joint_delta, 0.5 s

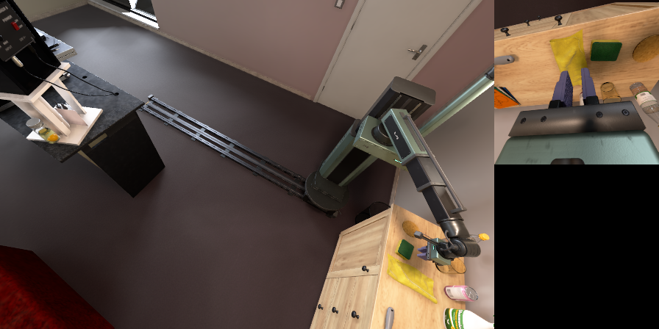R joints -30 128 128 0 -90 -61, 618 327 1016, 0 0 -100, -100 -2 0, 18. Torso joints 729. Base. Camera 1193 -374 1937, -49 -22 -84, -52 85 8

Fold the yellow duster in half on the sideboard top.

R487498498491518492510
